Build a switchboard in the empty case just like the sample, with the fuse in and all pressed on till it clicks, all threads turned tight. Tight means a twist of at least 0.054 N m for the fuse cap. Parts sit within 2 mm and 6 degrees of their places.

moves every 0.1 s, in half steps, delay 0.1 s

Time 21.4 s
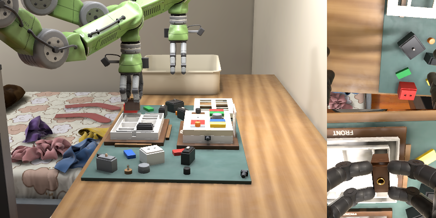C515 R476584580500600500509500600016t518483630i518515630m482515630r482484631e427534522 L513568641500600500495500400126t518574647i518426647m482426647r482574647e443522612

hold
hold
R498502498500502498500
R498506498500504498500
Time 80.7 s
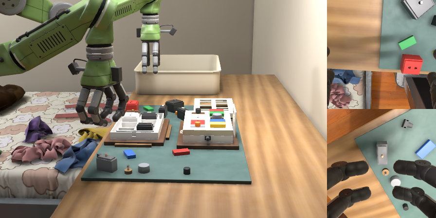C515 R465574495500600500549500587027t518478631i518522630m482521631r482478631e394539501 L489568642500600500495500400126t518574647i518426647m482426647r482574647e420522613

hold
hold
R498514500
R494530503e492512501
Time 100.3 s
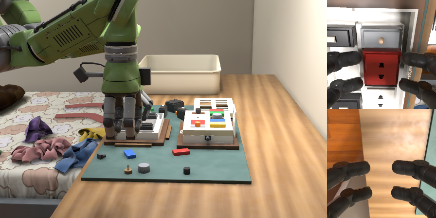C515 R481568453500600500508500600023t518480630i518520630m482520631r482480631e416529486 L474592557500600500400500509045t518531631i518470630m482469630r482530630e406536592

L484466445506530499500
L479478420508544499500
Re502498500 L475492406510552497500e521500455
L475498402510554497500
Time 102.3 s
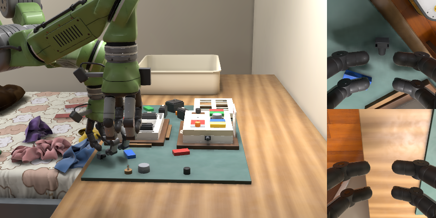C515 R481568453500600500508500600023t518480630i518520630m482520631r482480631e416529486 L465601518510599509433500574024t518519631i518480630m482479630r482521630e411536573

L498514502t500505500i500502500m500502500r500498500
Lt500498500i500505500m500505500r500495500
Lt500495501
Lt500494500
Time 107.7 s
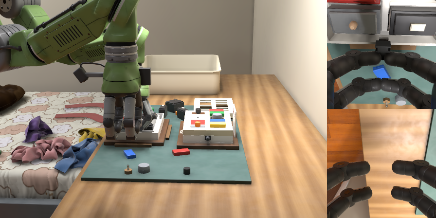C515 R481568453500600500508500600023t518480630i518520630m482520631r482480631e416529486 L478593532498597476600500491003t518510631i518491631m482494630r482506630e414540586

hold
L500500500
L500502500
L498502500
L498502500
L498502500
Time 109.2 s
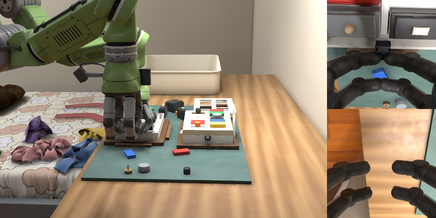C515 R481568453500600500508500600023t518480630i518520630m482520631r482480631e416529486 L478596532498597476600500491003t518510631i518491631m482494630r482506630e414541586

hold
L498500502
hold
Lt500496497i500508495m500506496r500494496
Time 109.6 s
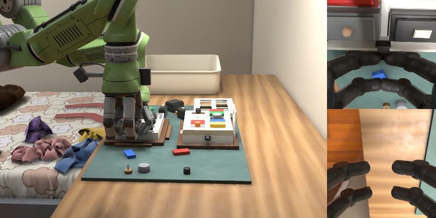C515 R481568453500600500508500600023t518480630i518520630m482520631r482480631e416529486 L478596532498597476600500491003t518510631i518492631m482494630r482506630e414541586

Lt500498499i500503499m500502499r500498499
Lt500501500i500499500m500499500r500501500
Lt500501500
Lt500502500i500498500m500498500r500502500
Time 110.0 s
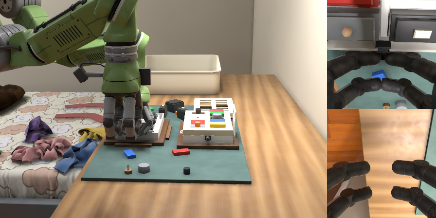C515 R481568453500600500508500600023t518480630i518520630m482520631r482480631e416529486 L478596532498597476600500491004t518511631i518491631m482493630r482507630e414541586

Lt500503500i500497500m500498500r500502500
Lt500506500i500494500m500493500r500507500
Lt500503499m500493500r500507500
hold
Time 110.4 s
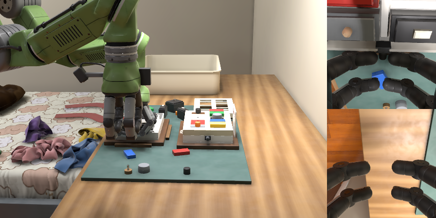C515 R481568453500600500508500600023t518480630i518520630m482520631r482480631e416529486 L478596532498597476600500491013t518516631i518487631m482489630r482511630e414541586

Lt500499500
hold
hold
L498482500t500502500i500498499m500497500r500503500
L498464504t500506500i500494499m500493500r500506500
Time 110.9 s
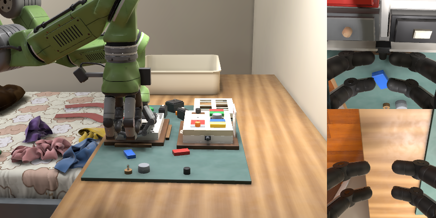C515 R481568453500600500508500600023t518480630i518520630m482520631r482480631e416529486 L478596532498597476600500491015t518515631i518484631m482485630r482515630e414541586

L511448523502496500500
L524446548506490499500i500496500
L538464572508484499500
L548486589510480501500
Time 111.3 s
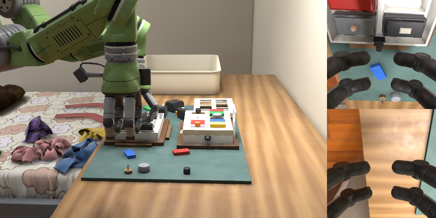C515 R481568453500600500508500600023t518480630i518520630m482520631r482480631e416529486 L481587536499597477600500495026t518521631i518479630m482479630r482520630e415539587

L553498599510476501500
R498498502 L556498600510476501500
L554500601512478501500
L553498599512478501500
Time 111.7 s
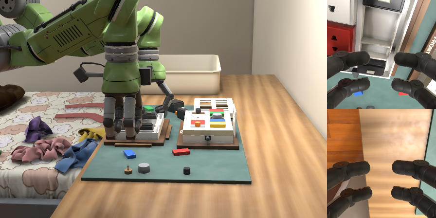C515 R482568453500600500508500600023t518480630i518520630m482520631r482480631e416529486 L492586556501599484599500511027t518521631i518479630m482478630r482521630e419538591

L553498599512476501500
L553498599510476501500
L553498599510476503500
L553500597512478503500
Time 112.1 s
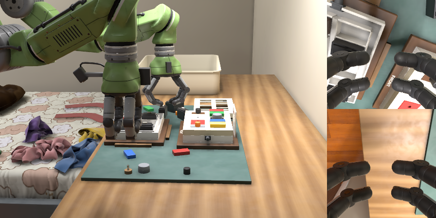C515 R481568453500600500508500600023t518480630i518520630m482520631r482480631e416529486 L503586576502600491596501527027t518521631i518479630m482478630r482521630e427535594

L551502591512478501500
L545508581510480501500
L526520551
L508528521
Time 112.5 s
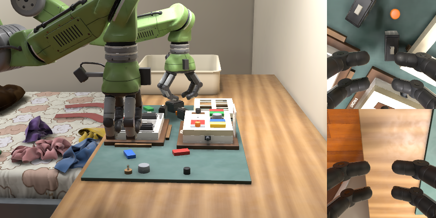C515 R481568453500600500508500600023t518480630i518520630m482520631r482480631e415529486 L514587595500600499591501542027t518521631i518479630m482478630r482521630e437530599

L498522502
hold
hold
hold
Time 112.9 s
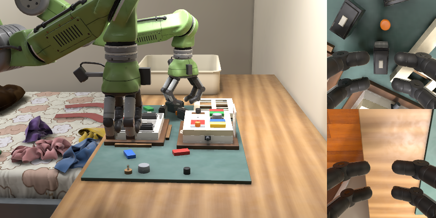C515 R481568453500600500508500600023t518480630i518520630m482520631r482480631e415529486 L515591598500600500590500543027t518521631i518479630m482478630r482521630e438531600

L500498502500498500500
hold
L498502500
L496510498
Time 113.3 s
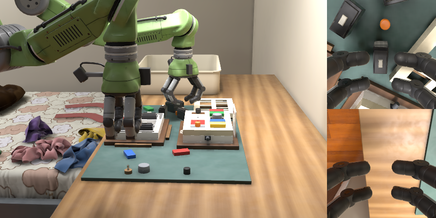C515 R481568453500600500508500600023t518480630i518520630m482520631r482480631e415529486 L515591598500600500590500544027t518521631i518479630m482478630r482521630e438531600

L498518496502500500500
L498522498
L498522500
L498518500
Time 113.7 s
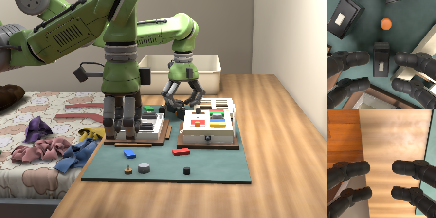C515 R481568453500600500508500600023t518480630i518520630m482520631r482480631e415529486 L515595598500600501590500544027t518521631i518479630m482478630r482521630e438531599

L498512500
hold
hold
hold
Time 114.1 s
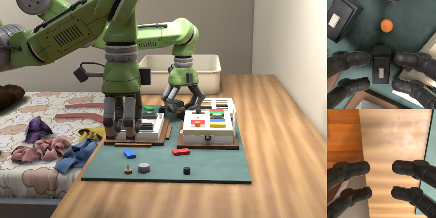C515 R481568453500600500508500600023t518480630i518520630m482520631r482480631e415529486 L515597598500600501590500544027t518521631i518479630m482478630r482521630e438532599

hold
Lt500496500i500502500m500502500r500498500
Lt500494500i500508500m500508500r500492500
Li500510500m500511500r500490500
Lt500497500i500505500m500505500r500495500
Lt500501499i500502499m500501499r500499499
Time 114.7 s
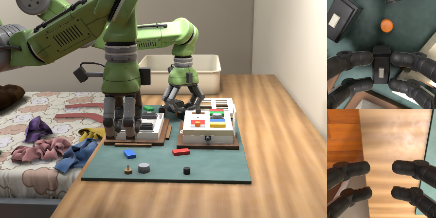C515 R481568453500600500508500600023t518480630i518520630m482520631r482480631e415529486 L515597598500600501590500544017t518517631i518484631m482483631r482516631e438532599

Lt500498497i500504496m500505496r500495496
Li500505497r500494497
Lr500493497
Li500506497m500506497
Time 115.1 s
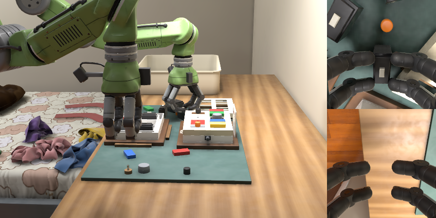C515 R481568453500600500508500600023t518480630i518520630m482520631r482480631e416529486 L515597597500600501590500544017t518517630i518485630m482484630r482516630e438532599

L498496500t500496499i500507497m500507497r500491496
L498490500t500496498i500508496m500508496
L498482502t500495498m500509496r500490495
L496470500t500495497i500509495m500510495r500489494
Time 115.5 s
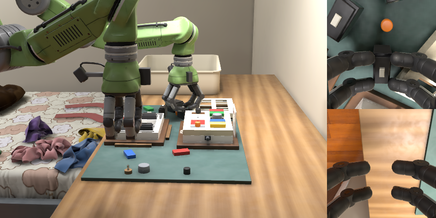C515 R481568453500600500508500600023t518480630i518520630m482520631r482480631e415529486 L515596597500600501590500544017t518517630i518485630m482484630r482516630e438532599

L492444497500496500500t500494497i500510495r500488494
L487422491500486500500i500511494m500511494r500487493
L467432478498464500500
L448460464498442502500
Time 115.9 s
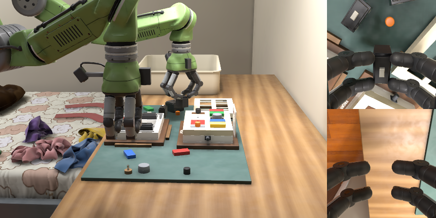C515 R481568453500600500508500600023t518480630i518520630m482520631r482480631e415529486 L514584596501600501586499550016t518517630i518484630m482484630r482516630e437530599

L439484457498432502500
L438494455500430502500
L436500455500428502500
L437500457498430502500
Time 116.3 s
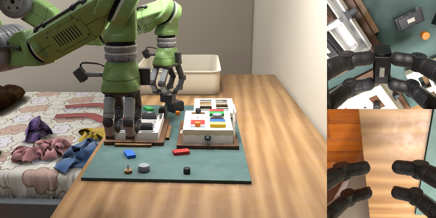C515 R481568453500600500508500600023t518480630i518520630m482520631r482480631e416529486 L501581587501600501554499584016t518517630i518484630m482484630r482516630e427531596

L441502460498434500500
L450504465498442502500
L467514478498464502500
L485522490498484500500
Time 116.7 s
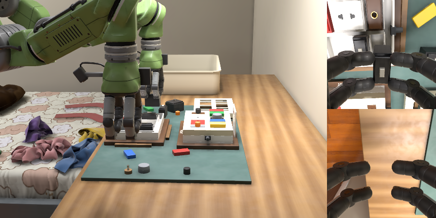C515 R481568453500600500508500600023t518480630i518520630m482520631r482480631e416529486 L491581579500600500512500599016t518517630i518484630m482484630r482516630e416532595

L494518499
L498506500
hold
hold
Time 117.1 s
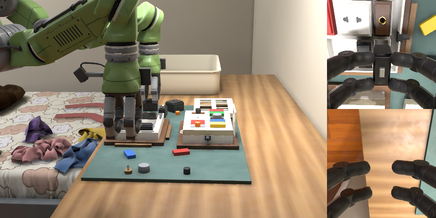C515 R482568453500600500508500600023t518480630i518520630m482520631r482480631e416529486 L490584579500600500509500600016t518517630i518484630m482484630r482516630e415533595

L496506500500500502500
L496514500
L496518502500498500500
L496516502500498500500
L498512502
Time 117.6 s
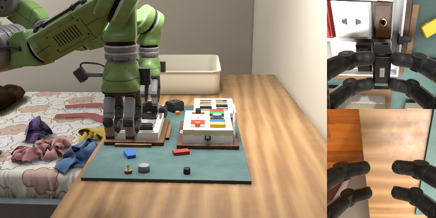C515 R481568453500600500508500600023t518480630i518520630m482520631r482480631e416529486 L489587578500600500508500600016t518517630i518484630m482484630r482516630e415533595

L500510500
L498508500
L498508500
L498510502
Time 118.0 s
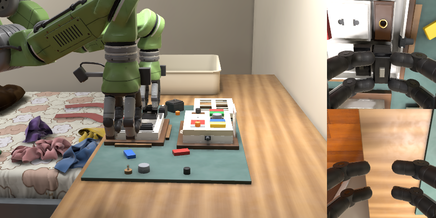C515 R481568453500600500508500600023t518480630i518520630m482520631r482480631e416529486 L489589578499600500508500600016t518517630i518484630m482484630r482516630e415534595

L498510502
hold
hold
hold
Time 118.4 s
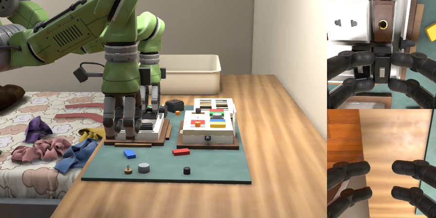C515 R481568453500600500508500600023t518480630i518520630m482520631r482480631e416529486 L489591578499600500508500600016t518517630i518484630m482484630r482516630e414535595

L498500500t500497498i500506497m500506497r500493496
Lt500500499i500501500m500501500r500499500
Lt500501500i500499500m500499500r500501500
Lt500502500i500498500m500498500r500502500
Lt500503500i500497500m500497500r500503500
Li500496500m500497500r500503500
Lt500501500
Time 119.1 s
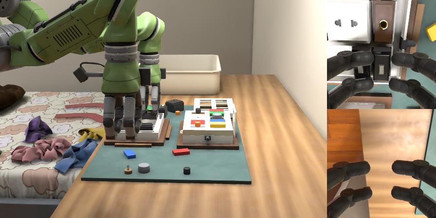C515 R481568453500600500508500600023t518480630i518520630m482520631r482480631e416529486 L489592578499600500508500600020t518519630i518483630m482482630r482518630e414535595

Lt500500501
Lt500500501
hold
hold
L498484502t500505500i500495500m500494500r500505500
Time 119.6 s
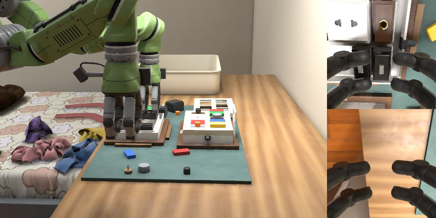C515 R481568453500600500508500600023t518480630i518520630m482520631r482480631e416529486 L489592578499600500508500600024t518520631i518480630m482481630r482520630e414535595

L501472508500496500500t500511500i500489500m500489500r500511500
L509472529500486500500t500511501i500489500m500489500r500511500
L520482552500474500500
L528490565500466500500t500503500
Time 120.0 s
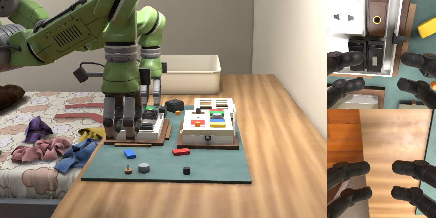C515 R481568453500600500508500600023t518480630i518520630m482520631r482480631e416529486 L491587582499600500501500600044t518530631i518470630m482471630r482530631e415533596

L532496571500464500500e528498517
L530500573500464500500t500500499
L530498573500464498500
L530498571502464498500
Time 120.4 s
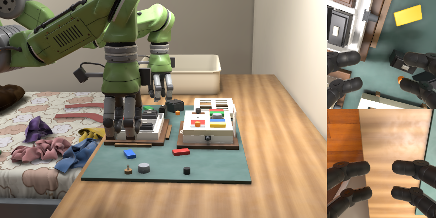C515 R481568453500600500508500600023t518480630i518520630m482520631r482480631e416529486 L498587597499600499475501597048t518532631i518468630m482469630r482532631e420532599

L528500571502464500500
L530498571502464500500
L530498571502464498500
L528498569502464498500
